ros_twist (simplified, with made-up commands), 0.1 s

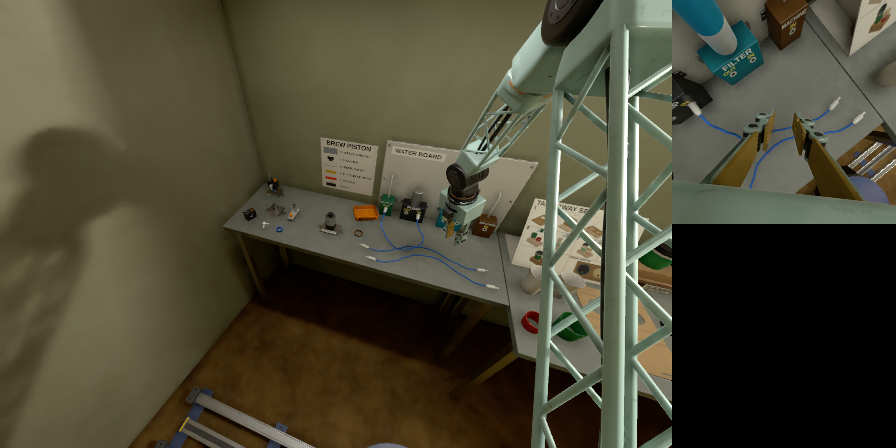R 855 11 867, 21 -19 -96, -71 -70 -1, 36. Base. Camera 58 237 1588, 68 23 -69, 32 -95 0

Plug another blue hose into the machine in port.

twist: {linear: {x: -0.059, y: -0.139, z: -0.023}, angular: {x: -0.01, y: 0.00, z: -0.67}}
gripper: {position: 0.036}
cmd_vel: {linear: {x: 0.000, y: 0.000}, angular: {z: 0.00}}
